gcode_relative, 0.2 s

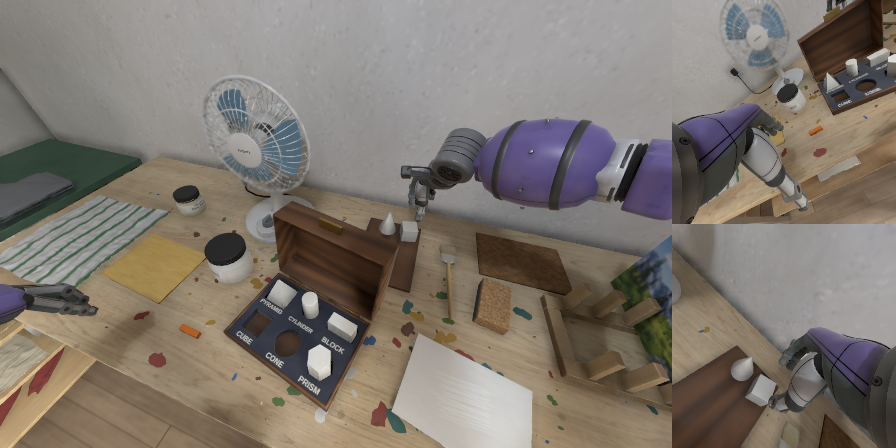R 630 -201 270, -1 0 -100, 99 -10 -1, 49, tips 15 15 125, 24 79 126, 7 79 125, -10 40 66. L 272 389 325, 0 0 -100, -96 29 0, 96, tips 15 12 123, 21 -106 124, 4 -106 125, -13 -107 122. Base. Head 0 43. Camera 142 0 672, 73 0 -68, 0 -100 0

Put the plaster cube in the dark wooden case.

T1 G91 G1 X2.4 Y-1.3 Z-20.8 A0.0 B-0.2 C0.1 S49.7
